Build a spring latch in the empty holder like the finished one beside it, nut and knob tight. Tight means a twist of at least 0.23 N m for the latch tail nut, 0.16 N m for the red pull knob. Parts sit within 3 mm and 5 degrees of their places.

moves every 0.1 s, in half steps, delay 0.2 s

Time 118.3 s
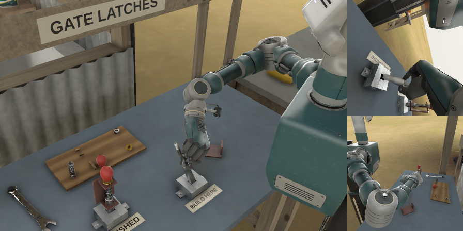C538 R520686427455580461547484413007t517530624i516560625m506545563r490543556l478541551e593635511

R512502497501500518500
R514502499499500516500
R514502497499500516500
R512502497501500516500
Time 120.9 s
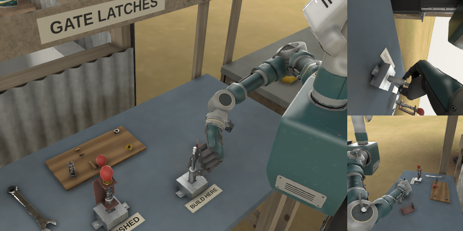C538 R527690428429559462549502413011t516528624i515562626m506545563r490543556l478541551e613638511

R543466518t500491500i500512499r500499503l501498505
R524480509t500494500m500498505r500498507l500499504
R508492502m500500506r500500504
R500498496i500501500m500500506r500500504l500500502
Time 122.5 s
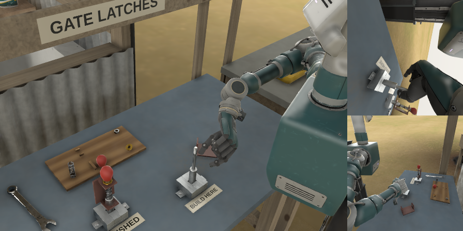C538 R537683433429559461549502413025t515519624i515575625m506543574r490540566l479539560e625633510

R498474500502502498500t500502500i500498500
R494448502t500504499l501500499
R488432507502506498500t500510498i501492499m500500498r500500498l501501498e504468504
R484428511502508496500t500501500i500499500m500501500r500500501l501500500
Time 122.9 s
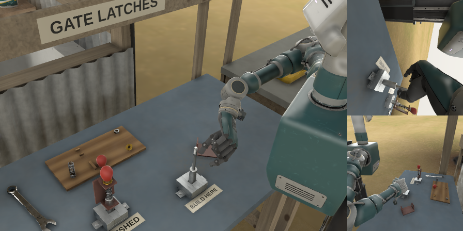C538 R536679433429559462549502413023t516520624i515574625m506543574r490540566l478539560e625631510

R477432517502510494500t500506499i500494499m500500499r500500499l500500499
R471440521504512494500t499495501i499503501m500500501r500500501l500500501
R463450526504514492500m500500501
R459456530504516490500
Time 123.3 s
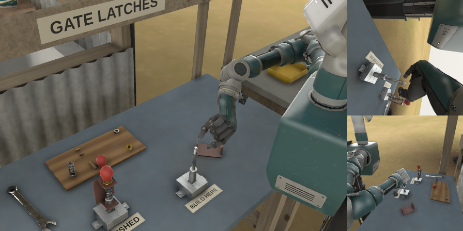C538 R532665437429562467543502410015t516526623i515569625m506544573r490540565l479539559e623625511

R457464530504516490500
R457470530504518490500
R453476532504520490500e470482503
R448480535503520488500e462482504
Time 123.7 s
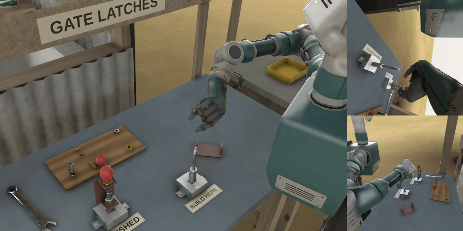C538 R523656444431568477533502405022t515521624i515573626m506544574r490540566l479539560e618622513

R436484539503524484500e450478504
R424488542503532480500e442478503
R406492542503538476500
R398500537503540474500
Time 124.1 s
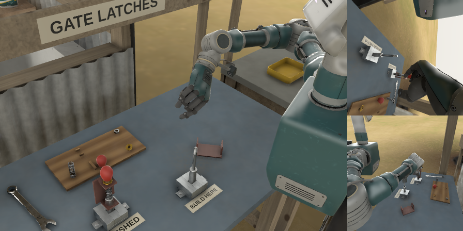C538 R511653454436576490516501401022t515521624i515573626m506544574r490540566l479539560e607617513

R407506524501536478500
R422508512499532482500
R422516502497532480500e425478482
R407522490495536478500
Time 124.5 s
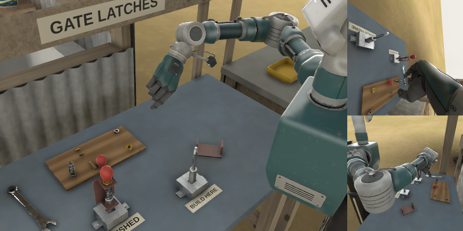C538 R491654462450587506489501401022t515521624i515573626m506544574r490540566l479539560e588614512

R393530475493542476500
R386538461491544474500
R387544449489542476500
R395546441487540479500e392506425
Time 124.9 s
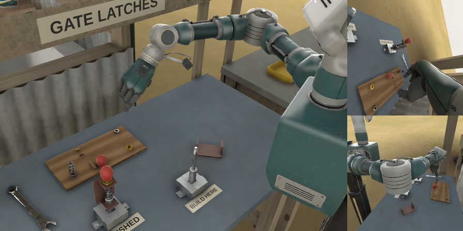C538 R471660460469594513462501408022t515521624i515573626m506544574r490540566l479539560e565610503

R409544438487536483500
R423540442487532487500
R440540449489526488500
R450536456492520492500
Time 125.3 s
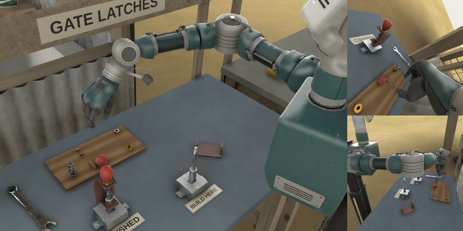C538 R450669448488599510438501422022t515521624i515573626m506544574r490540566l479539560e545613487

R456532460492518494500
R460534462492516494500
R462536464494514494500e463524440
R466540468494514494500e469534441
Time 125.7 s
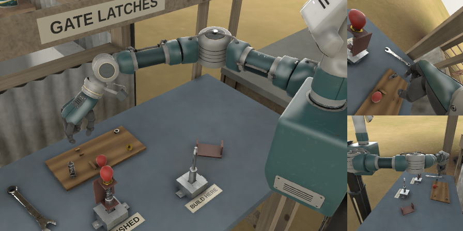C538 R439677440496600505426500432022t515521624i515573626m506544574r490540566l479539560e535618475

R477538475496510498500e476542455
R487540485498506498500
R496522492
R502508496
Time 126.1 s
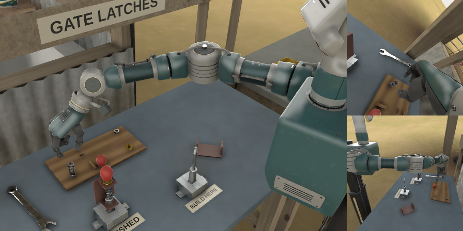C538 R433685434500600501421501439022t515521624i515573626m506544574r490540566l479539560e530625465

R504500500500500502500
hold
hold
hold
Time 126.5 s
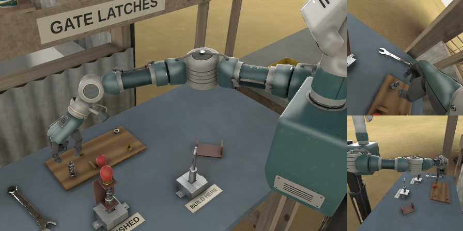C538 R433687434500600500420500440022t515521624i515573626m506544574r490540566l479539560e530626465

hold
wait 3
R506514496
R510530492
R510538494
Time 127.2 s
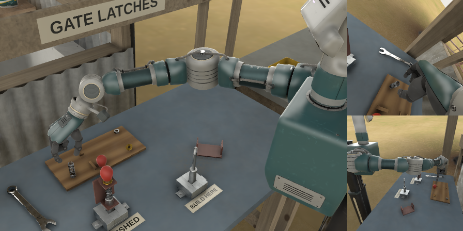C538 R433688433500600500420500439022t515521624i515573626m506544574r490540566l479539560e530627465

R504532496
R502520498
hold
hold
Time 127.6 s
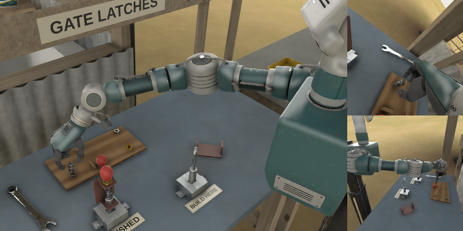C538 R434695433500600500420500439022t515521624i515573626m506544574r490540566l479539560e530631465

hold
Rt500506500i500494500
hold
Ri500494500
Rt500504500i500494500
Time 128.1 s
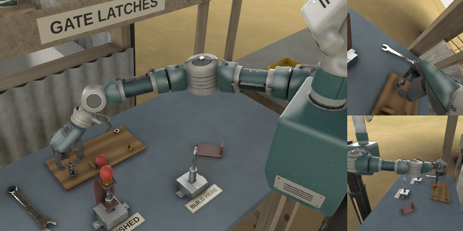C538 R434695433500600500420500439016t515525624i515569626m506544574r490540566l479539560e530631465

Rt500504500i500494500
Rt500504500i500494500
Rt500504500i501493500
Rt500504500i501493500
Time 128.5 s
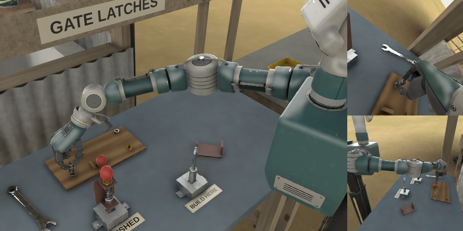C538 R434695433500600500420500439008t515530624i515562626m506544574r490540566l479539560e530631465

Rt500501500i500497499
Rt501505499i501494498m500500499r500500499l500500499
Rt501510497i501491496m500500497r500500497l500500497
Rt501512496i502490496l501500497
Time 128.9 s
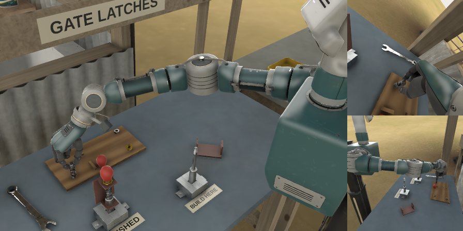C538 R434695433500600500420500439006t515530625i516559626m506544574r490540566l479539559e530631465

R502494498t501513496i502489496m500500497r500500497
R502472498m500500497r500500497l501501498
R506450498i502488497m500500497l500500498
R520444497500496500500i502488496m500500497r500500497l500500498
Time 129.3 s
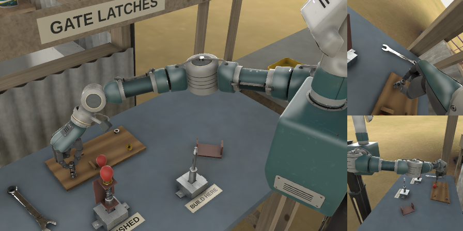C538 R434693433500600500420500439004t515532624i516558625m506544570r490540562l479539556e530630465

R534446496500492500500m500500497r500500497l500500498
R546452496500490500500m500500497l500501498
R552460496500488498500m500500497r500501497l500501498
R554466493500486498500
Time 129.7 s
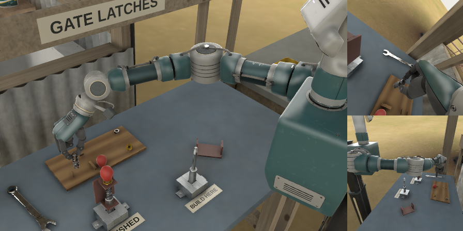C538 R439682432500600500423500436004t515532624i516558626m506544567r490540559l479540553e534623474

R554468493498486500500m500500497l500501498
R556468493500486500500m500501498r499501499
R558470495500486500500
R558470493500486498500
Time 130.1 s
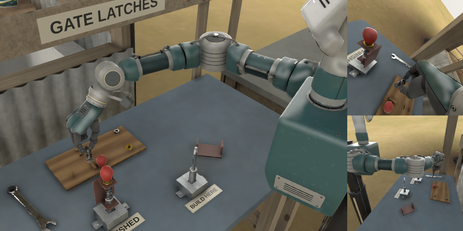C538 R451675432500600500430500428004t515532624i516558626m507545563r490541557l478541551e541619483

R558472493500484498500r500502499
R560472493500484500500
R560474493500486500500
R562472493500484498500
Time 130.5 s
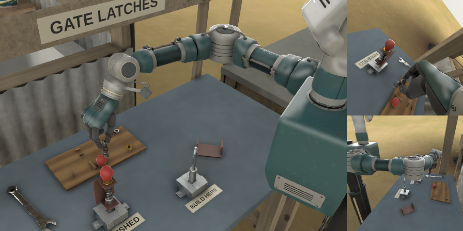C538 R463669431499600500439500421004t515532624i516558626m507545563r490543556l478541551e548617490

R564472491500484498500
R566472491500484498500e531488525
R566472493500484500500e533484524
R564474493500484500500
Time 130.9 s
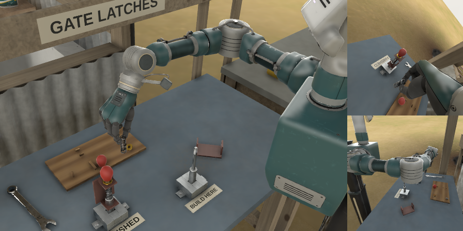C538 R477663430500600500448500415004t515532624i516558626m507545563r490543556l478541551e555614496

R562476493500484498500
R560476493500484498500
R560478493500484498500
R560478493500484500500
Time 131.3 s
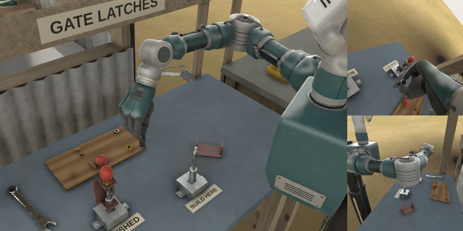C538 R490657429500600500458500409004t515532624i516558626m507545563r490543556l478541551e562612501

R562480493500484500500e529490515
R562480491500486498500
R562482491500486498500t502512496
R562484493500484500500
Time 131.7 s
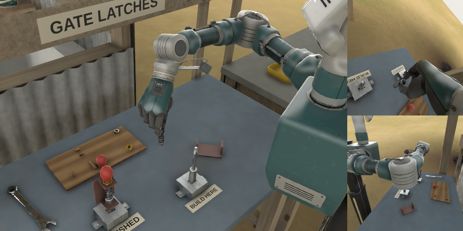C538 R503653428500600500469500405004t515532624i516558626m507545563r490543556l478541551e569611505

R560486493500484500500
R560488493500486498500
R558494493500486498500
R546506494500488500500e524504509
